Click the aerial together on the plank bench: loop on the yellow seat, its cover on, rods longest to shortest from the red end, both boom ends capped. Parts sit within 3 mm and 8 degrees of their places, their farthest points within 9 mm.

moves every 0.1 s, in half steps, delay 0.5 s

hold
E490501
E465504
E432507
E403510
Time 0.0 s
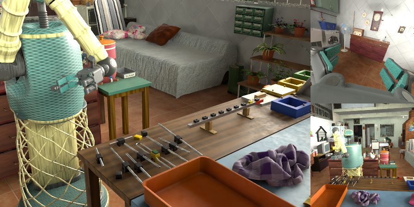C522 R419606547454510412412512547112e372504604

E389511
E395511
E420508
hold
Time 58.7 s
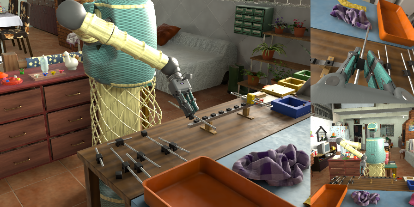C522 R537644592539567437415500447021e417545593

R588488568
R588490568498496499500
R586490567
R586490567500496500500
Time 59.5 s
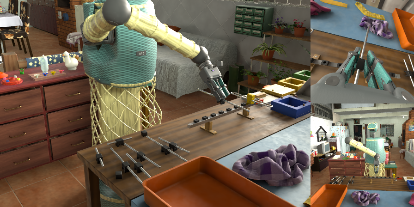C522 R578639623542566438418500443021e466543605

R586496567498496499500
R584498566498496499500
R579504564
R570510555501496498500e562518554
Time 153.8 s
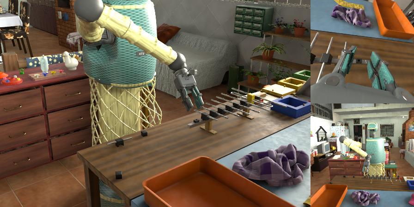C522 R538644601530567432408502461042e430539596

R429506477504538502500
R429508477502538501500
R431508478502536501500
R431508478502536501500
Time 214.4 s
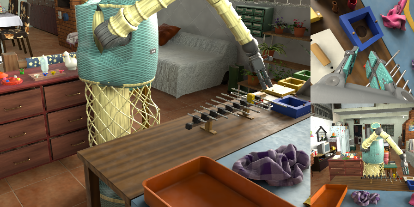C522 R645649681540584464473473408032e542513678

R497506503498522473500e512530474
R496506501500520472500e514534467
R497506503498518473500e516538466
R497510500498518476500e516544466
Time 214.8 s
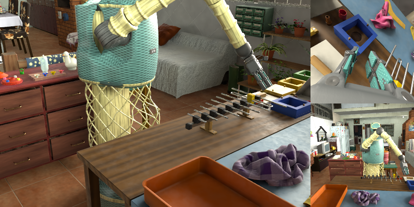C522 R644649682550574455453480414032e542513683

R498512501499514480500e515542474
R498512501498510486500e513534481
R498508501498508491500e510528481
R497508500499504496500e506526476
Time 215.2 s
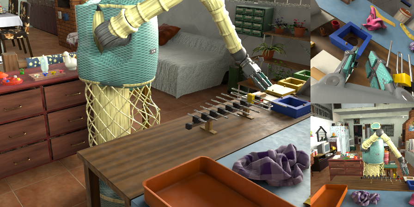C522 R643650682557561445436492424032e546521675

R499506498500502497500e501520476
Re500518479
hold
hold
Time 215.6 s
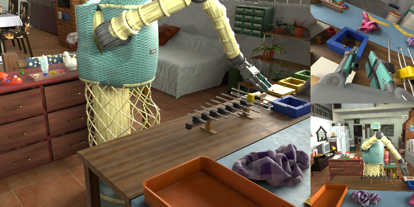C522 R643652683559554440429499430032e548527671

hold
hold
hold
R500504500
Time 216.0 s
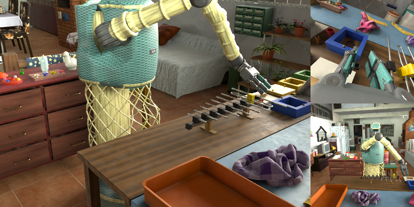C522 R643653683559553439428500431032e549532666

R502508499
R506520495500498500500
R510532494501496502500
R512538493501494502500
R512538493501494502500
R509536495
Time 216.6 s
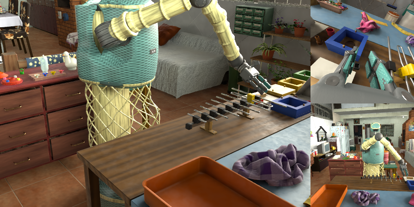C522 R643654682559553439428500431032e549533666

R505530496
R503528497e508526494
R502524499e505532481
R502522499e502534475
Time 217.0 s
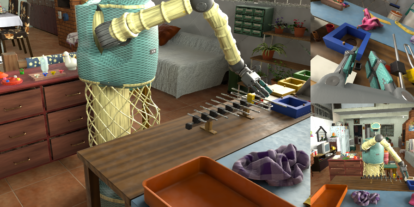C522 R646662681560554442430500428032e551539664

R500520497e501530476
R500512500e501520486
R500506500e502510496
R500502500
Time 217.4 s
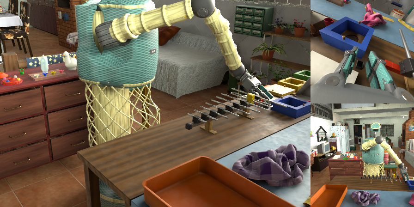C522 R647668680560554442431500428032e553545662

hold
hold
R500500500500500500477
hold
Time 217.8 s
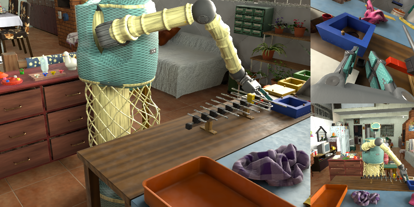C522 R647671680560555442431500428032e553550659

hold
hold
hold
hold
R500498500
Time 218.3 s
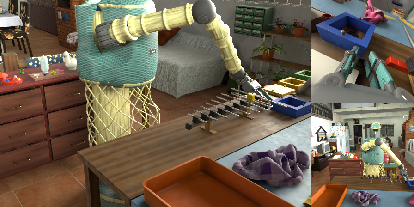C522 R647672680561554442431500428022e553550659

R500496500
R498492501
R498486501501500502500
R497480503504500505500
R493478504506500508500
R488480507513500512500
R485484510519500516500
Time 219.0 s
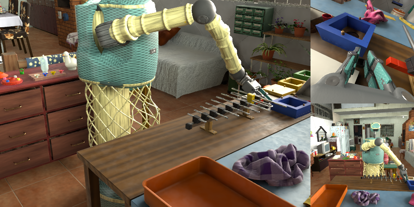C522 R647671680561554442431500428022e553550659

R481488508521502519500
R479492512522502523500
R478496514525502526500
R476500515528502526500
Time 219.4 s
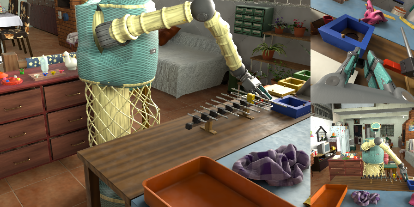C522 R645667681558559444431500428022e550545656

R475502513526502525500
R475504513526502525500
R473506515528502526500
R476506515528502526500
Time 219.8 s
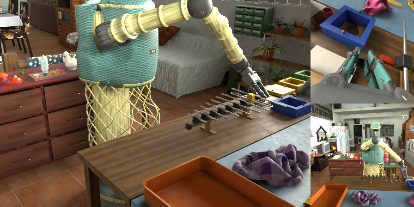C522 R641665683547576454430501429022e545542648

R475508513526502525500
R473508515526502525500
R473508515528502526500
R476510515528502526500
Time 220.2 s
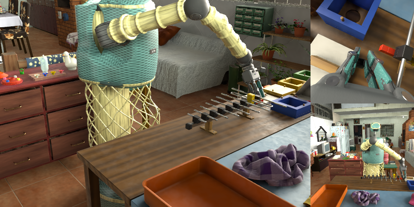C522 R636665686532589468429501430022e542544641

R475514513526502525500
R475516513525502523500
R479518512524502522500
R481520511520502520500
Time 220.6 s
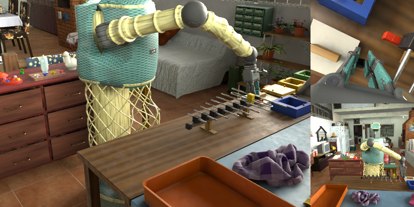C522 R630666690512599490427501431022e539554630

R484520509516500516500
R489516509512500511500
R494514505
R497512503503500503500
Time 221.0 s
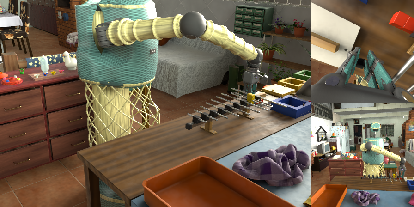C522 R625668692495600507426501433022e537562626

R498508501
hold
hold
R500500500
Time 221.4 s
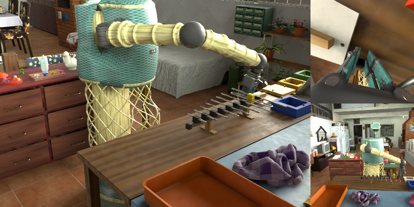C522 R622673695483596520426500433022e537572623

hold
hold
hold
R500500500500500500511
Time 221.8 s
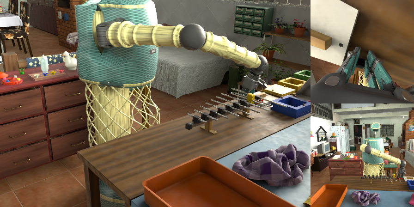C522 R621674695482596521426500433022e538573623

hold
hold
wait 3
R500498500
R500496500
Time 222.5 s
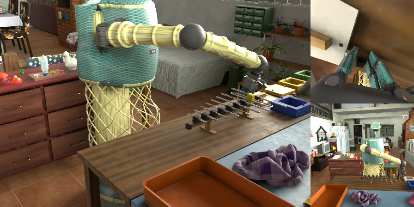C522 R621674695482596521426500433033e538573623

R498490501497500497500
R498484501492500494500
R498482504484500487500
R495484507479500481500
R494486508476500478500
R495488507475500477500
R496488508474500475500
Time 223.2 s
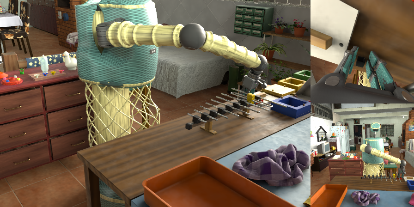C522 R621672695483597519426500433033e537570623

R495488507472500476500
R494488508474500478500
R494490508474500478500
R494490508474500478500
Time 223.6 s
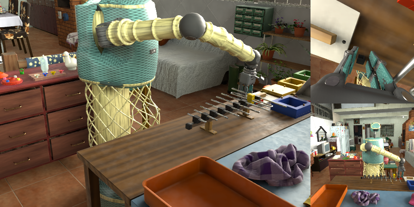C522 R620669696498600503426500433033e537557627

R492490509475500477500
R492492509474500475500
R492492509472500476500
R493492511474500478500
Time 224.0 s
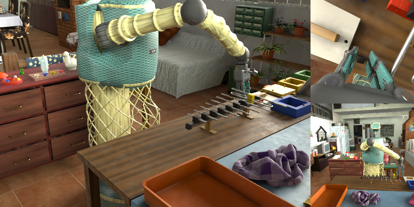C522 R619667697514598486426500433033e539546635

R492494509474502478500
R492496509474500478500
R492496509472500476500e525512552
R492496509472500476500e526534531
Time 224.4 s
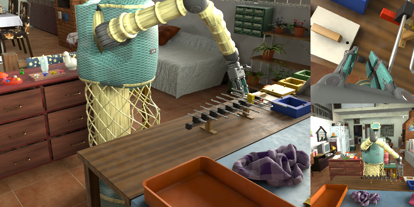C522 R618666699531589467426501433033e542535648

R492498509474500478500e527546519
R492498509476500478500e524548513
R492498509479500481500e522548510
R494498505484502487500e515542503
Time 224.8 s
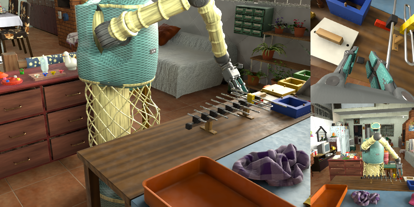C522 R616664701547572449426500433033e548532665

R497500503491502492500e509530495
hold
R500500500
hold
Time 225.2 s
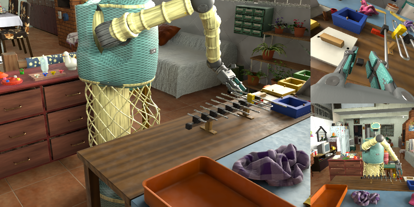C522 R614663703558552437426501433033e553542668

hold
hold
hold
R500500497e499512483
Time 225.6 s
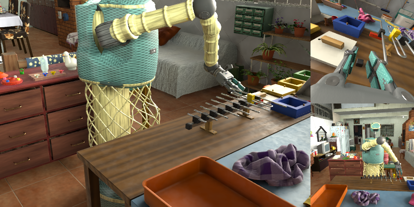C522 R614663703560545434426501433033e555546667

R505504493e498524470
R511510485500498500500e496530461
R513516481e497528469
R510522484500498500500
R506526492
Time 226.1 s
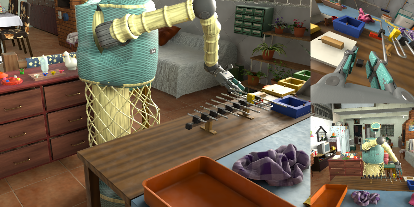C522 R614663704560545434426500433033e555546667

R503524497e504526492
R500522500e503534485
R500516500e500534482
R500508500e499526483
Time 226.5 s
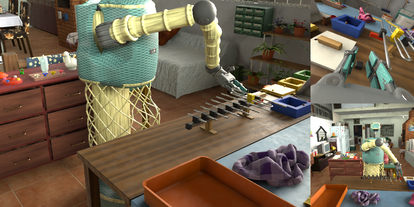C522 R616667700560546435426500432033e554552660

Re497516484
hold
hold
R500500500
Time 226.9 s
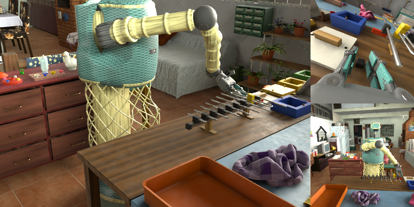C522 R617671700560546435427500432033e555557658

hold
hold
R500500500500500500476
hold
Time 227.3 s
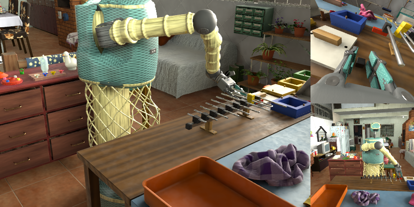C522 R617672700561546435427500432033e554561655

hold
hold
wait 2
R498498501
R500496500501500502500
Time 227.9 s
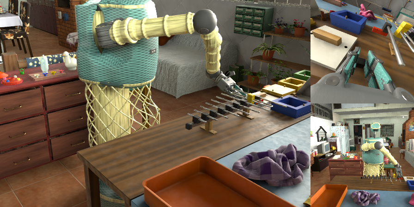C522 R617672700561546435427500432022e554561655

R502492499508500506500
R503492497514500514500
R505494493521500519500
R506496492525500523500
R506496492526502525500
R505496493528502524500
R505498493528500524500
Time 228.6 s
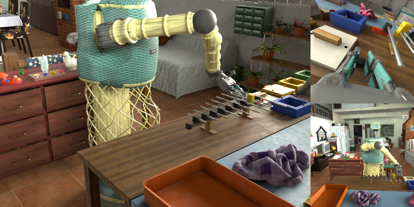C522 R617671700559550437427500432022e552560652

R505500493528500524500
R505502493526500522500
R506502495525500523500
R506502495526500525500
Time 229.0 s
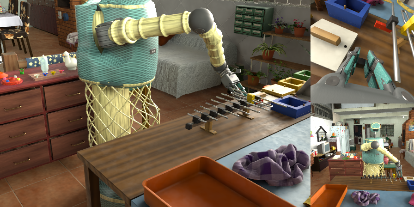C522 R618670698547570447426500433022e546559640

R506502492528500524500
R505502493526500522500
R503504495526500522500
R505508496528500524500
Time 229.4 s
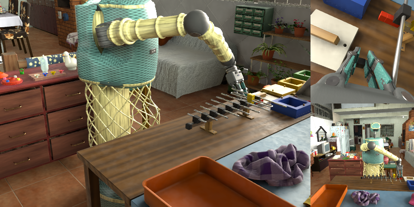C522 R619670697535585461426500433022e542560632

R506510495528500524500
R503512495528500524500
R502510496525500523500
R505508496524500522500
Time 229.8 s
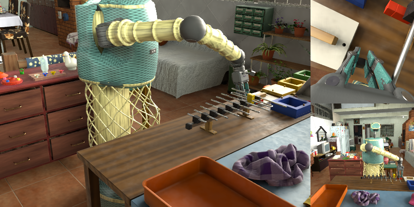C522 R620670695516597482426500433022e537567623

R505508496521500519500
R502508499513500512500
R500504500508500506500
hold
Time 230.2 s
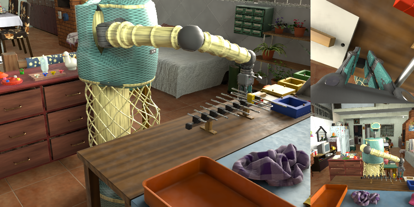C522 R621672695500600501426500433022e535575620

hold
hold
hold
R500500500500500500511
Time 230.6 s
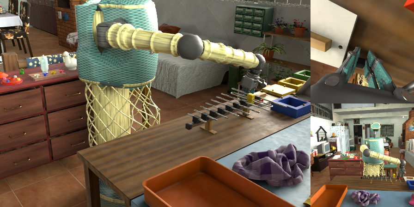C522 R622674694486598516426500433022e535584619

hold
hold
hold
hold
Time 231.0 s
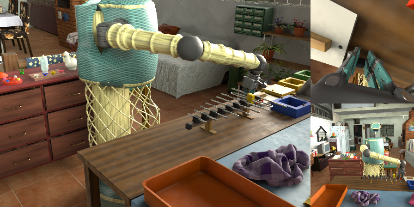C522 R622674694485597517426500433022e535585619

hold
R500496500
R500494500
R498488501496500498500
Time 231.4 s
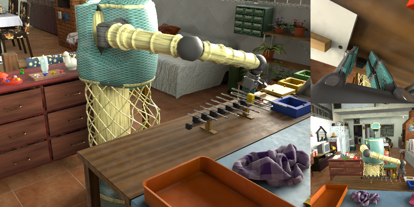C522 R622674694485597517426500433033e535585619

R497482503492500494500
R497480505486500486500
R497484505479500481500
R497488505476500478500
R495490507476500478500
R494488505474500478500
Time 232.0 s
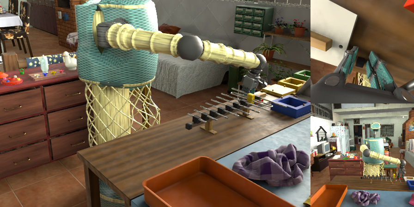C522 R622672694486598515426500433033e534582619

R495488507474500478500
R495490510475500477500
R494492508475500477500
R492490506474500478500
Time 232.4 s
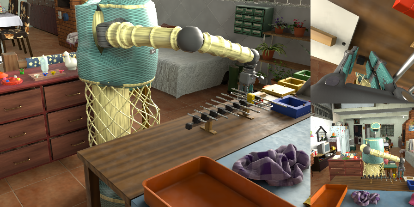C522 R621669695501600500426501433033e535571620

R492490509474500478500
R493492511474500478500
R492492509475500479500
R492494506475500479500
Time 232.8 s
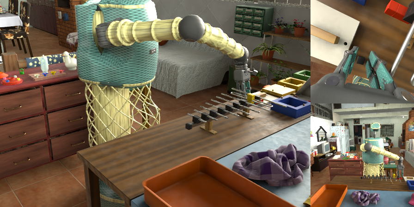C522 R620667696519596480426501433033e537560626

R494494508474502478500
R493496511475500477500
R493496511475500477500
R492496509474500478500
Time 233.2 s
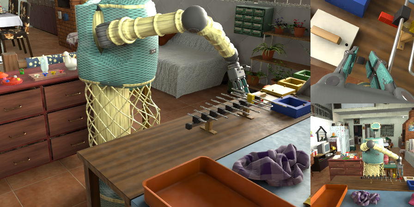C522 R618665698535586462426500433033e542553635

R492496509474500478500
R492496509476500478500
R492498509479500481500
R494498505485502489500
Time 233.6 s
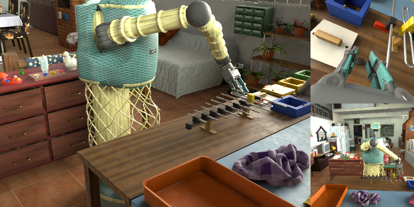C522 R617664700548570447426501433033e547550646

R497500503492502494500
hold
R500500500
hold
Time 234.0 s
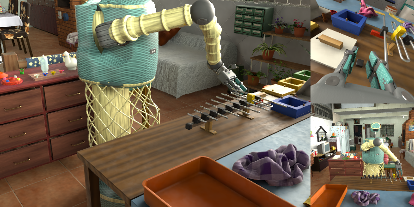C522 R615663702559550436426501433033e553551658

hold
hold
R502502499500500500510
R503506495500498500500
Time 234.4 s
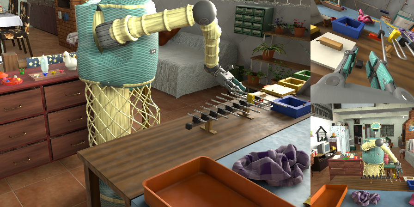C522 R615663702560544433426500433033e554552661

R507516489500496500500
R513524484500496500500
R513528484500496500500
R510530487500496500500
R505528493
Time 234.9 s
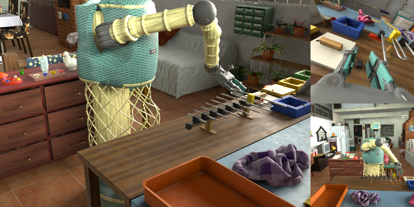C522 R615664702560544433426500433041e554552661

R502524499
R500516500
R500508500
hold
